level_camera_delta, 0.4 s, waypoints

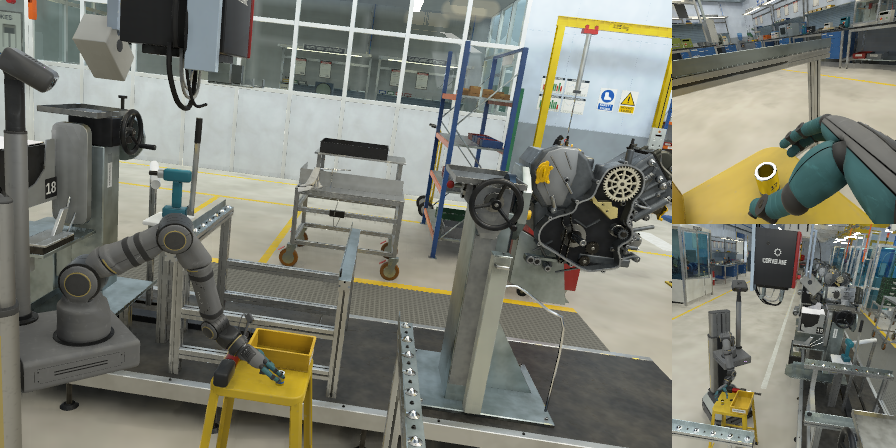R -80 815 1454, 70 63 34, 45 0 -89, 61, tips 13 3 105, 18 77 106, 4 75 105. Camera 1510, 3 24 97, 99 -12 0

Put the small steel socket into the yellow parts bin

R513521506500500500489t500506500i500495500m500492500
